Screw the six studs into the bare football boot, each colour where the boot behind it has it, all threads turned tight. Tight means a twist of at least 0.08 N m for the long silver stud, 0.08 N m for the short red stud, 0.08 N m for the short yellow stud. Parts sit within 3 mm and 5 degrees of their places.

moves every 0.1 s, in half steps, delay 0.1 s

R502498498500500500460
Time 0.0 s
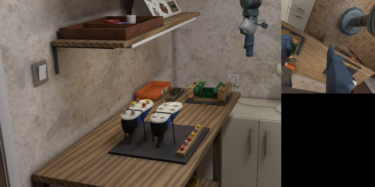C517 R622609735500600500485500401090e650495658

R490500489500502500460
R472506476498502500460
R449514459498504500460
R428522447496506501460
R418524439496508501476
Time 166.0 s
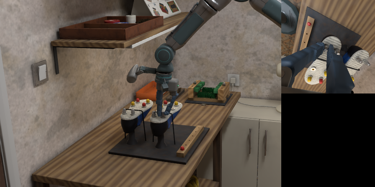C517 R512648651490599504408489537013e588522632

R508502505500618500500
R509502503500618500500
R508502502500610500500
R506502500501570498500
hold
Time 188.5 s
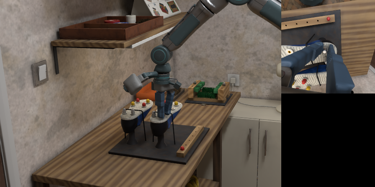C517 R512649648496600495420494440016e586525634

R500500513504608502500
R502500513504608501500
R505502512502608498500
R507502511502608498504
R508502510501608497500
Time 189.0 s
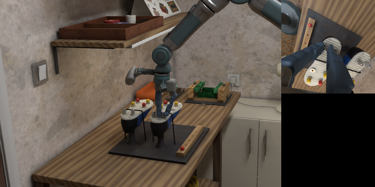C517 R511649650493600501404493526014e587524633

R507502508502608499504
R508502506502608499500
R509502504501608498500
R510502503500600500500
R508502502500562500500
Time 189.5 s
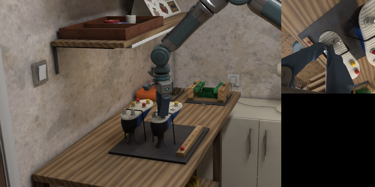C517 R512649651498600506480494598013e586525632

R506502500500522498500
hold
hold
R502502500500502500510
R502500502500498500500
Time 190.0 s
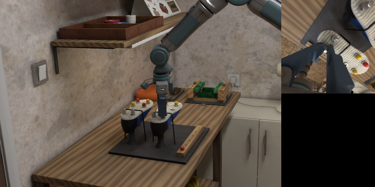C517 R513649652500600506498494600013e586525632

R500496504500484500500
R498492502500466500500
R494484500500436500500
R494482495500408500500
R496488493500396500500
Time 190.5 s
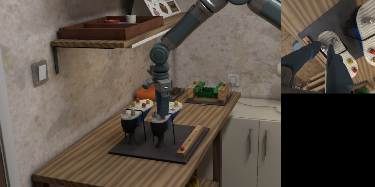C517 R512647652498600505462494592023e586525632

R495494491499394502500
R494498491499394502500
R498498491498394501500
R499498489498394501500
R501496489500394500500
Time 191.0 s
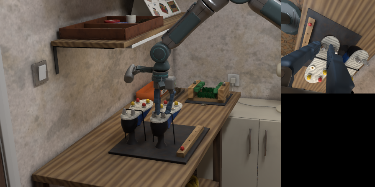C517 R510646650494600501402494517023e587524632

R505496489500394500500
R507498491498394502500
R507498492498396501500
R508498493498396499500
R511502493498394499500
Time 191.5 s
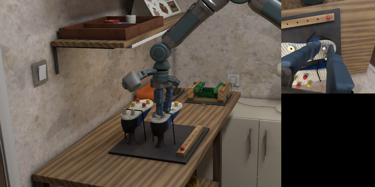C517 R511646648495600496433494426023e587524633

R512508496500398500500
R509512500500420500500
R507512504498446499500
R507508503498472498500
R504502502500492500500
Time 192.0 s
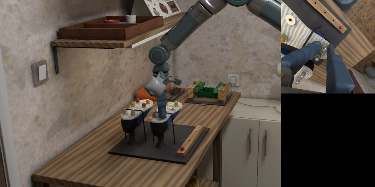C517 R513649647500600493500493400023e586526634

hold
R502498502
R502498502500502500487
R502498502500506500500
R500498502502516500500
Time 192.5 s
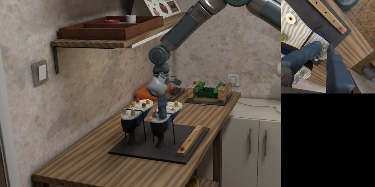C517 R513649647500600493501493400023e586526634

R498498502502538500500
R496498502502564502500
R495498505502586502500
R494498506503602501500
R493498508503608501500
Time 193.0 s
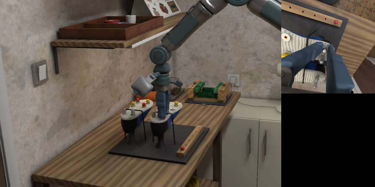C517 R512649647498600494450494414016e586526634

R495498509503608500500
R495498509503608503500
R498500512504608502500
R501500511502608501500
R503500512502608500500
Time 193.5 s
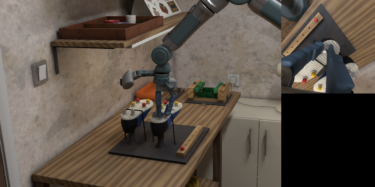C517 R511649649494600499400494496016e587525633

R503502512502608500504
R507504508501608497490
R507504508502608499494
R508504506503608500500
R509504505503608500500
